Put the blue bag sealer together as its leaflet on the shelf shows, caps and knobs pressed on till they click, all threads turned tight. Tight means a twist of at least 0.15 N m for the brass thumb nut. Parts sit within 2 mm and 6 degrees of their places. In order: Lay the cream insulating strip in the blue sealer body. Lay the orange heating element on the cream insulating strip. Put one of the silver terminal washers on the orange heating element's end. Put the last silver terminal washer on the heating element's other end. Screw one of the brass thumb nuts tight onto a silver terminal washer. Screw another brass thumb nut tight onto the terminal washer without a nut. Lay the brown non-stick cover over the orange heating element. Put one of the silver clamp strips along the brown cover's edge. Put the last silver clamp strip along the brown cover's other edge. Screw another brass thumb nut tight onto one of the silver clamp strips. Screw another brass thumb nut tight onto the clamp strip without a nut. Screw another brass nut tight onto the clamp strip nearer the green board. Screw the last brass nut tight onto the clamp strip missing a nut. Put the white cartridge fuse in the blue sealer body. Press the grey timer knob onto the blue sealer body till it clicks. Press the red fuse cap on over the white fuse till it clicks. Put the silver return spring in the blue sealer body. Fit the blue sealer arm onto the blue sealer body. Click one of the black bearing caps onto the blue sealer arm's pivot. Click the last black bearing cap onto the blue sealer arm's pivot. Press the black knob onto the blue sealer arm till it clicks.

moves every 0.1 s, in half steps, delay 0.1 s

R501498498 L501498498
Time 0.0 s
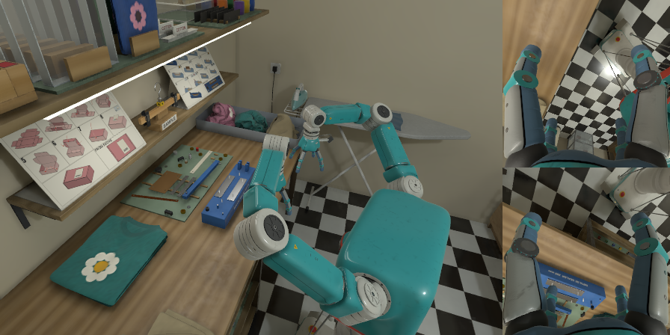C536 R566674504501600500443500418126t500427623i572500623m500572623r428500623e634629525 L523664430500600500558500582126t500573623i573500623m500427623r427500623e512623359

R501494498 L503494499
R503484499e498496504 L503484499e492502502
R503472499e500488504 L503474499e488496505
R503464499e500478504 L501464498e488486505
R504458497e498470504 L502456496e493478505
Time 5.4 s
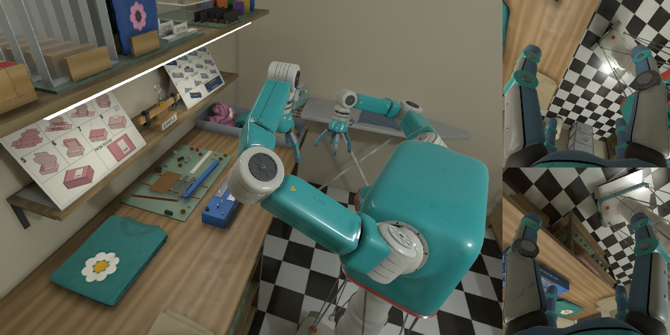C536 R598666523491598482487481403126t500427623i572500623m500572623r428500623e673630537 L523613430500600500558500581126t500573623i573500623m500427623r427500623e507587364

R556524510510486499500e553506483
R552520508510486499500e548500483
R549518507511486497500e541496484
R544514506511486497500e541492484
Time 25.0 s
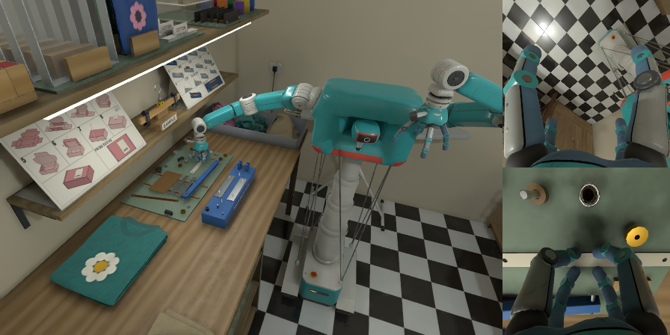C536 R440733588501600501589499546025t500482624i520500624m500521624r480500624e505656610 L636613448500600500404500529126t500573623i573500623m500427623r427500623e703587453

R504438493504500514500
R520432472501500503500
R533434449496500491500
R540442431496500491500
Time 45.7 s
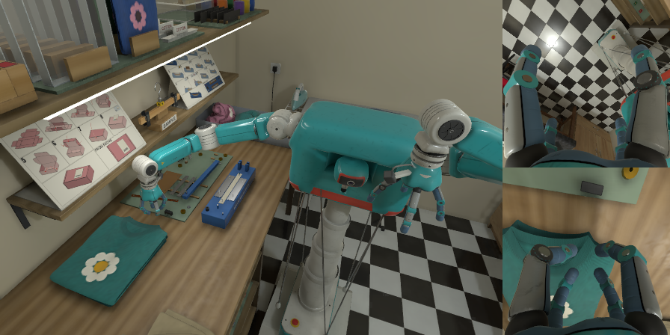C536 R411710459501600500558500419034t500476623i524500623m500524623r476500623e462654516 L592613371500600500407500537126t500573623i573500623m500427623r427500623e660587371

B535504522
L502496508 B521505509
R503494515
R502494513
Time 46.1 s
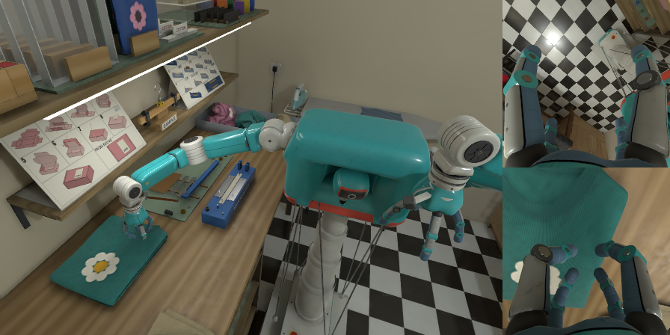C536 R407710434501600501563500423034t500476623i524500623m500524623r476500623e453654491 L594614358500600500405500531126t500573623i573500623m500427623r427500623e662587363

L500496504
hold
L499500497
hold
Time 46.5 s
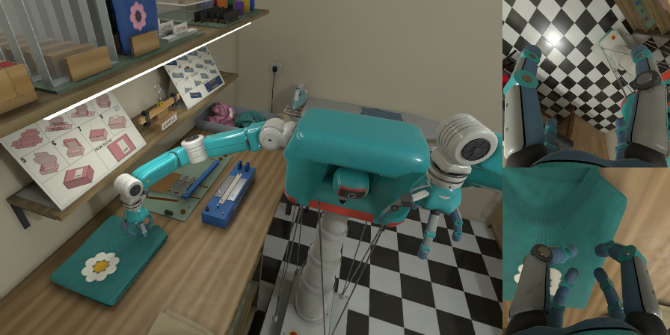C536 R407710436501600500563500422034t500476623i524500623m500524623r476500623e453654492 L593614358500600500405500532126t500573623i573500623m500427623r427500623e661587362

hold
hold
hold
hold
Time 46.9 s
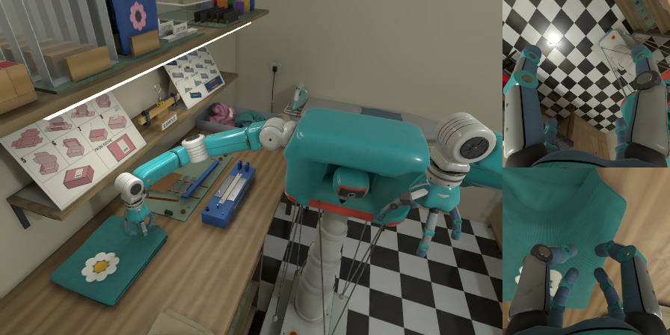C536 R407709437501600500563500422034t500476623i524500623m500524623r476500623e453654492 L593613359500600500405500532126t500573623i573500623m500427623r427500623e661587361

B500500500
R501496503 L503500504
Re499504502 L501506503e497516496
R500496500e498508504 L500512500e496524495
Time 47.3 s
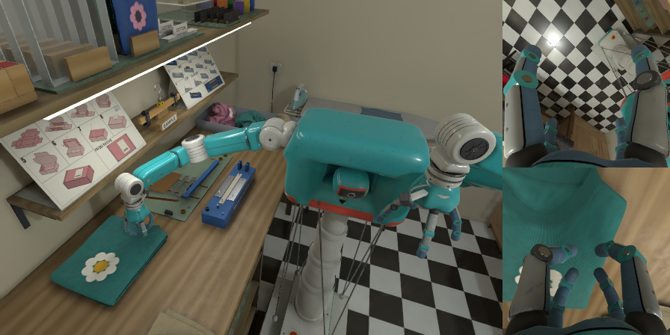C536 R407709437501600500563500422034t500476623i524500623m500524623r476500623e453654492 L593614359500600500405500532126t500573623i573500623m500427623r427500623e661587361

Re498512504 L500516500e497526496
Re496512503 L501520503e497528496
Re495514504 L501526503e497534496
Re495516504 L502528501e497538496
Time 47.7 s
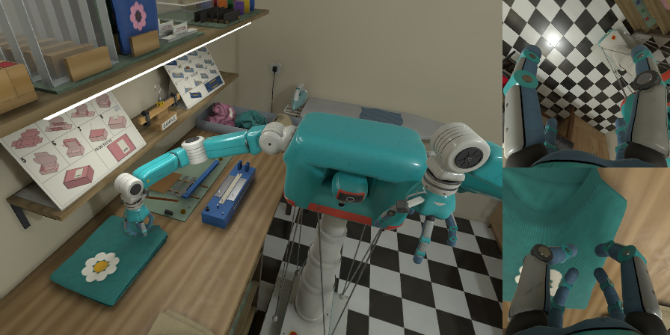C536 R407710437501600500563500422034t500476623i524500623m500524623r476500623e452656493 L593618359500600500405500532126t500573623i573500623m500427623r427500623e660593360

R500496500e495520504 L500532500e497540496
Re495520502 L499534502e497542496
Re495520502 L501536503e497544496
Re495520502 L502538501e497546496
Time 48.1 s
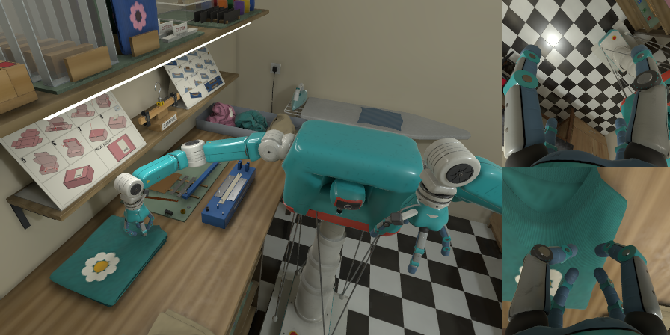C536 R407709437501600500563500422034t500476623i524500623m500524623r476500623e451660494 L593627359500600500405500532126t500573623i573500623m500427623r427500623e660602360

Re495522502 L502540501e497548496
R500496500e496522500 L501540503e497548496
Re496522500 L501540503e497548496
Re496522500 L499540502e497548496
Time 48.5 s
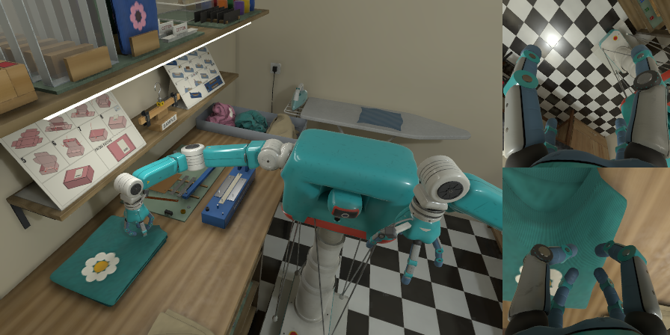C536 R407709437501600500563500422034t500476623i524500623m500524623r476500623e450665494 L593636359500600500405500532126t500573623i573500623m500427623r427500623e659613359

Re496522500 L500538500e497546496
Re496522498 L502536501e497544496
Re496520498 L501532503e498540495
Re496516498 L501530503e498536495
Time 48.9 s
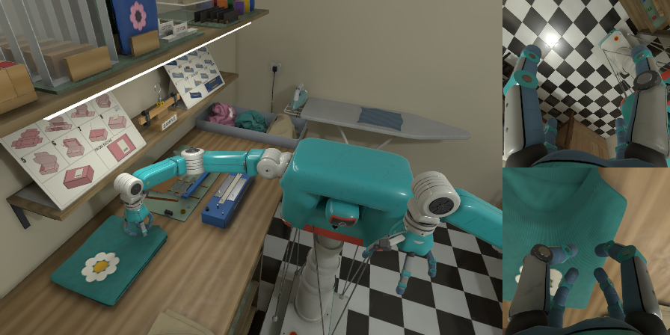C536 R407709437501600500563500422034t500476623i524500623m500524623r476500623e449670494 L593645359500600500405500532126t500573623i573500623m500427623r427500623e659623358

Re496514498 L501528503e499532497
L502524501e499526497
R500498500e499512497 L502516501e499520497
Re499510497 L501512503e499516497
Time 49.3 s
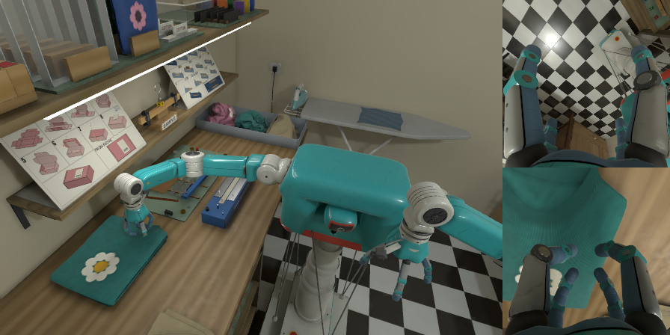C536 R407709437501600500563500422034t500476623i524500623m500524623r476500623e449673493 L593651359500600500405500532126t500573623i573500623m500427623r427500623e658630357

R501502503 L501510503
L499504502
hold
hold
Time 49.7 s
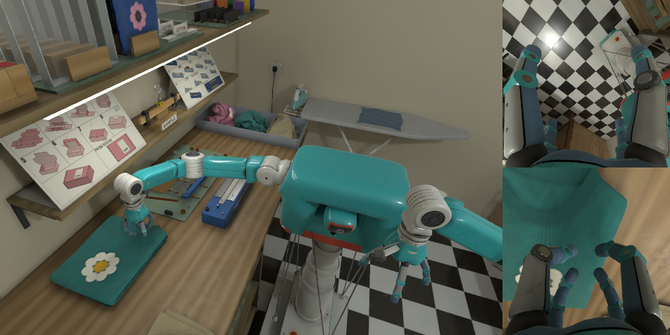C536 R407709437501600500563500422034t500476623i524500623m500524623r476500623e449674493 L593653359500600500405500532126t500573623i573500623m500427623r427500623e658632357

R496506523e505494523
R493514549e508484543
R492522573
R489528590499502502500
